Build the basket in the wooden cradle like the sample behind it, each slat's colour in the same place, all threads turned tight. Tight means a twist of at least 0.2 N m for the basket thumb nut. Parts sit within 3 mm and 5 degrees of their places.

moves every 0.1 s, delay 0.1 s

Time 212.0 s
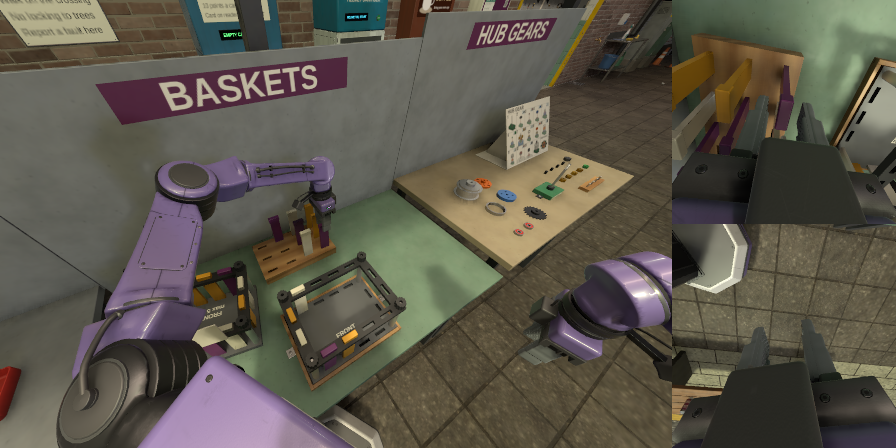C545 R593619285500600500566500575038e623546209 L490643390502600497551497414034e434563333

hold
hold
L500492500
L500479500e496494498
L500462499e494487496
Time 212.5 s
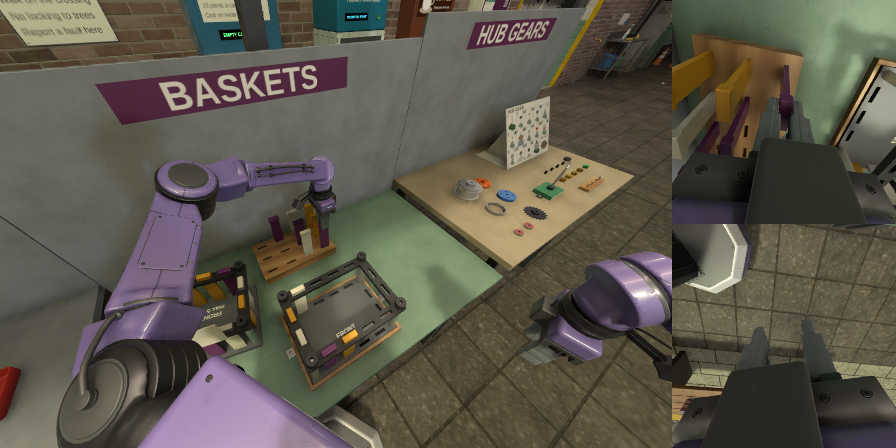C545 R593619285500600500566500575038e623546209 L490641390502600497551497414013e433562333

L500448499e494481494
L500440493e492476491
L500438483e487473488
L500443469e480473485
L499452455e473475482
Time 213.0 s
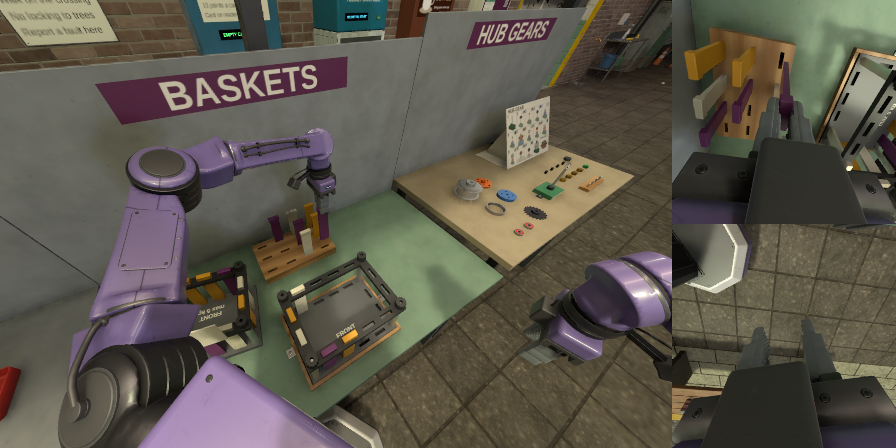C545 R593619285500600500566500575038e623546209 L490621387502600498551497414013e430555330

L498463444500500501500e468480480
L498473437
L500480433
L502486431
L507489430e480491484
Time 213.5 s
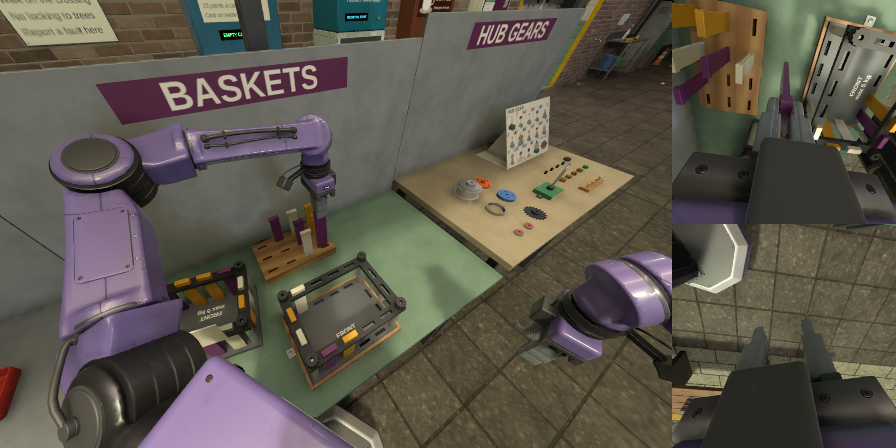C545 R593619285500600500566500575038e624546209 L490606361501600499551498414013e416546321

L513490431500500501500e489489487
L522490434e502485492
L531489439e515479495
L541490445e528474499
L549490450e540472500
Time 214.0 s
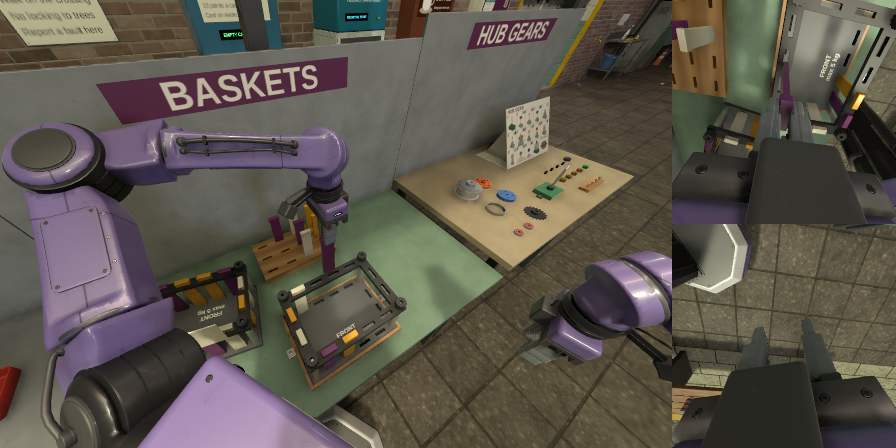C545 R593619285500600500566500575038e624546209 L499602335500600500551500414013e417539317

L554491455500501500500e549472501
L557493458e554475500
L559496460e558479499
L559500461e560483497
L552507466e555490497
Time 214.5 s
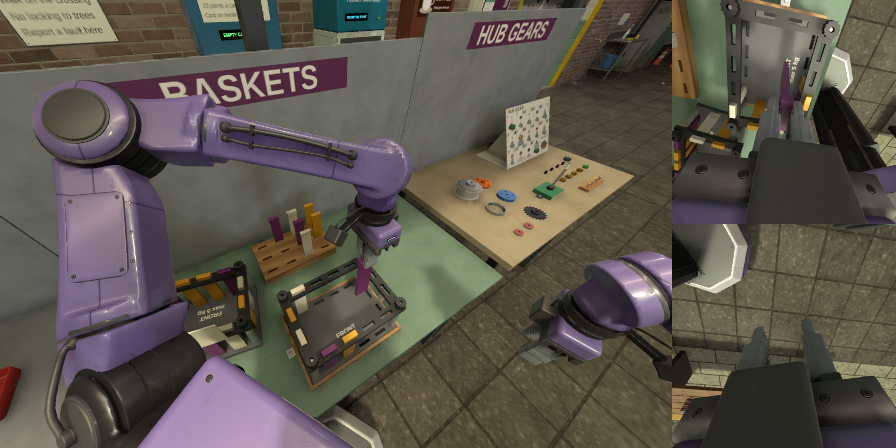C545 R593619285500600500566500575038e623546209 L519599320500600500551500414013e434530317

L540516474e543497500
L525519484e528502502
Le515503502
L504507497
hold
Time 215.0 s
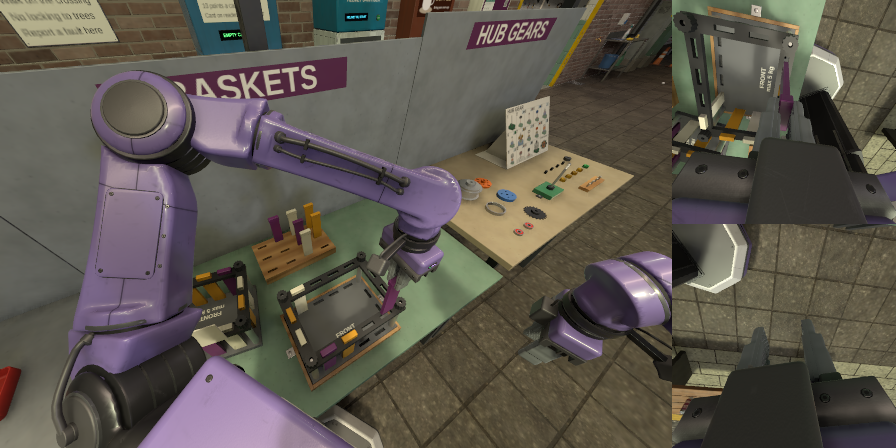C545 R593619285500600500566500575038e623546209 L532604311500600500551500414013e451528317

hold
hold
L501507501
L501513501
L501521501
